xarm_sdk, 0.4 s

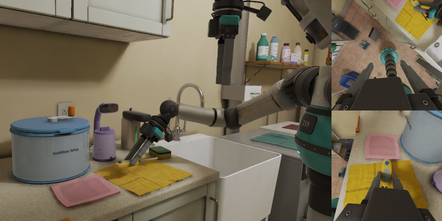R 556 -199 60, 52 40 -75, 61 -80 -1, 30. L 301 25 349, 0 0 -100, 0 -100 0, 80. Camera 402 638 352, 5 -99 -13, -100 -5 4
right.set_servo_cartesian([555.6, -199.2, 60.2, -179.5, -41.5, 37.0])
right.set_gripper_position(321)
left.set_servo_cartesian([300.8, 25.5, 349.3, -180.0, -0.1, 0.1])
left.set_gripper_position(850)

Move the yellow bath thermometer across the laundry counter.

right.set_servo_cartesian([611.5, -146.3, 63.0, -180.1, -41.4, 21.0])
right.set_gripper_position(258)
left.set_servo_cartesian([301.2, 26.0, 349.2, -180.0, 0.0, 0.1])
